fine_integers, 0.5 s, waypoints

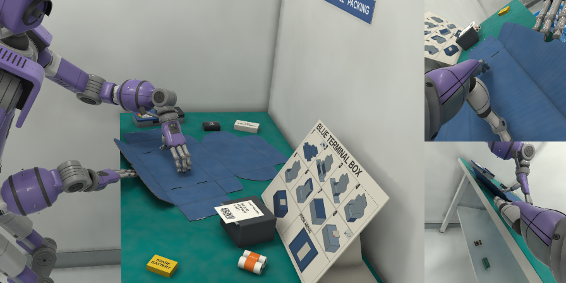R 321 -71 800, 21 22 -95, 65 69 30, 29, tips 55 104 74, 26 141 100, 5 154 102, -18 145 98. L 526 74 831, -1 0 -100, -29 96 0, 96, tips 15 36 106, 21 -130 107, 4 -130 108, -13 -131 104. Base. Camera 337 -1369 1646, 20 87 -45, 98 -19 6
32094,-7117,79976,11034,27891,4370,2867,5529,10379,7413,2619,14135,9982,452,15359,10185,-1773,14476,9765,52576,7434,83084,4535,-31035,-66,9600,1492,3604,10608,2104,-12969,10704,406,-13044,10806,-1275,-13108,10420,0,0,0

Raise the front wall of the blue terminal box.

32981,-6911,79977,11029,27882,4378,2760,5531,10382,7405,2693,14295,9742,438,15281,10246,-1752,14492,9778,52504,7390,81207,4548,-31042,-71,9600,1472,3625,10646,2095,-13018,10763,412,-13047,10799,-1260,-13039,10498,6,-1,0
